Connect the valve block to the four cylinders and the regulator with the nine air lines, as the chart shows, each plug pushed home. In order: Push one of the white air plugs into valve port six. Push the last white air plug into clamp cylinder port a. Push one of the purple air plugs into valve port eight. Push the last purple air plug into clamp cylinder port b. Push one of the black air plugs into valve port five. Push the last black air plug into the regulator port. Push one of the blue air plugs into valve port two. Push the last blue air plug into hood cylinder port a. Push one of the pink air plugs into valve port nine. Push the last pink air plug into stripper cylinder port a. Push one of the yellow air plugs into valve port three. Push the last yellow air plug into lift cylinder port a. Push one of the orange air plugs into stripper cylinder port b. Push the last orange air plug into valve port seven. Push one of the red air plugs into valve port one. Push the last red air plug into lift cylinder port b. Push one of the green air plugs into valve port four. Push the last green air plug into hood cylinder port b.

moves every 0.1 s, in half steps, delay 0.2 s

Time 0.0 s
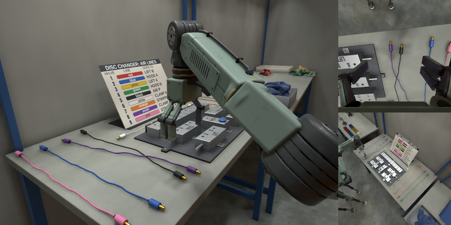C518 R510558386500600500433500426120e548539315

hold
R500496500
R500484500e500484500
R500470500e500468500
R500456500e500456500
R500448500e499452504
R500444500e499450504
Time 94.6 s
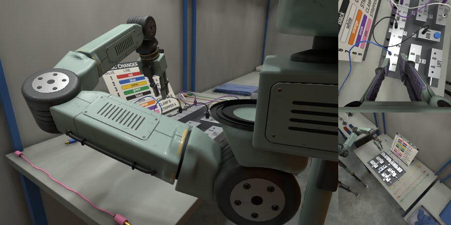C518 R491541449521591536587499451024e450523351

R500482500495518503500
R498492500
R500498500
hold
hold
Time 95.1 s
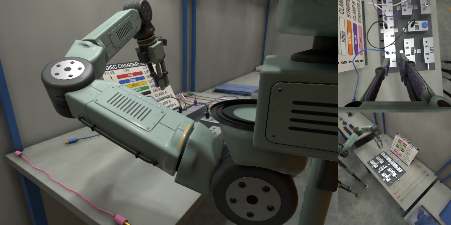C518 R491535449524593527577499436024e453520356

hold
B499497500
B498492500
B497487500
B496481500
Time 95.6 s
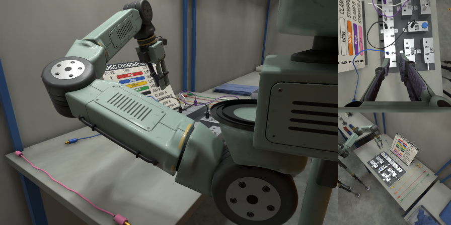C518 R492535450524593527577499436024e454520357

B495477500
B494472500
B493468500
B493464500
B492461500
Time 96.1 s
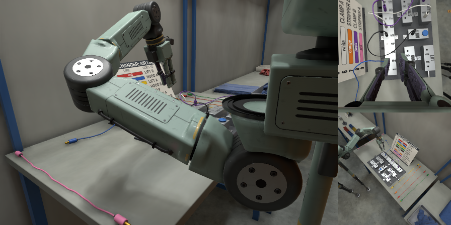C518 R501535462524593527577499436024e461520367

B492458500
B491457500
B491456501
B490456501
B490455500
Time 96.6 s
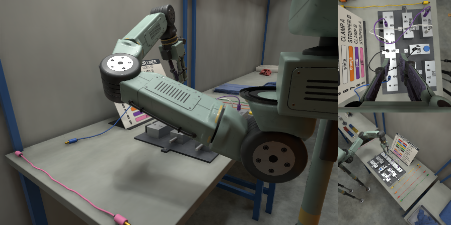C518 R514535480524593527577499436024e474520385

B491457500
B492459500
B492461500
B492464500
B493467500
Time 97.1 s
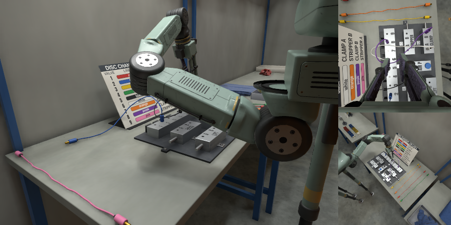C518 R525535496524593527577499436024e487520403

B494471500
B495476500
B496481500
B497486500
B498491500
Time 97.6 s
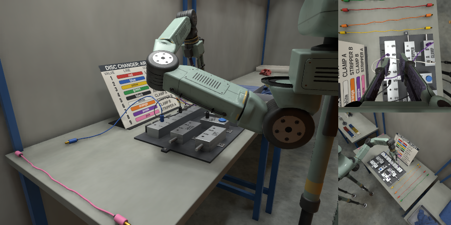C518 R535535509524593527577499436024e496520415

hold
hold
hold
hold
hold
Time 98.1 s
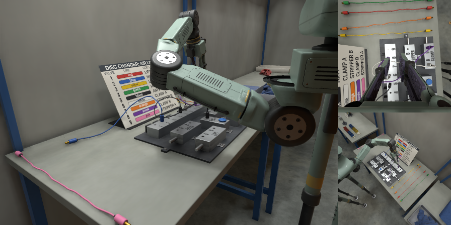C518 R535535510524593527577499436024e497520417

R486500489488502510500
R469502475477504520500
R441508461477506520500
R414514451483504513500
R390518442488504510500
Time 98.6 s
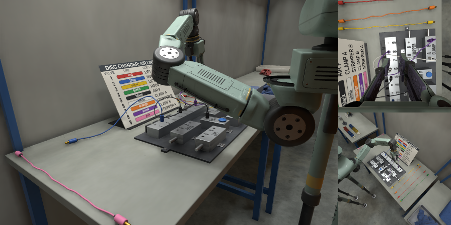C518 R527537504514598515575499434024e499516417

R384518439490504508500
R384518439490504508500
R384518439491504506500e488492442
R382520438490504508500e493486447
R382518438490502508500e493494456
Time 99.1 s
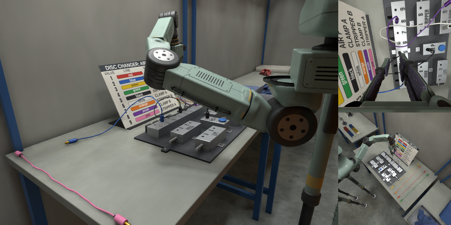C518 R500541490509599507573498432024e494517404

R384518439490502508500
R386518439490504508500
R384520439490504508500
R384520439490504508500
R384520439490502508500
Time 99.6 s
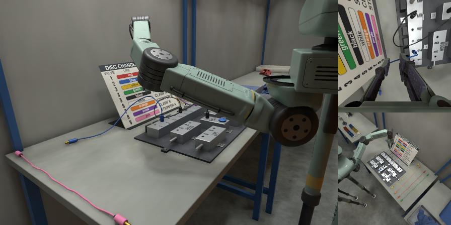C518 R469546474503600498571497430024e492518395

R382518438492504509500
R384518441492504509500
R382518440490504510500
R384518441490504510500
R386518441492504510500
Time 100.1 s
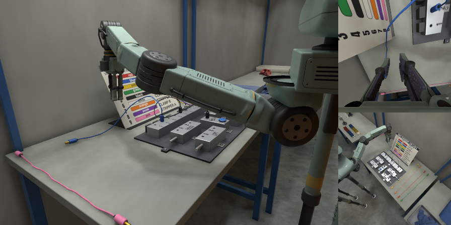C518 R439550458497599490569495428024e491519395

R397522447490504510500
R405526455487504512500
R420536463482504517500
R435552470473506521500
R453564480468506524500
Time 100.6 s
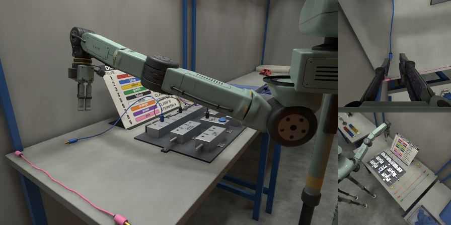C518 R413557445488597480567493426024e493523410

R475562495471506522500
R488552498476506517500
R496536501483506513500
R500522502490504508500
hold
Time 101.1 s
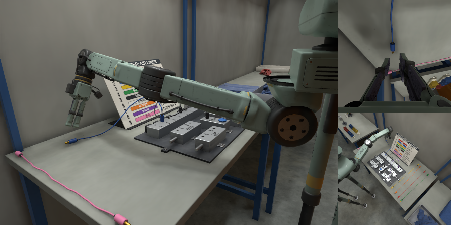C518 R406571442471586459565486425024e491529406

R500502500
hold
hold
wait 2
R500522500
R500544500500498500500
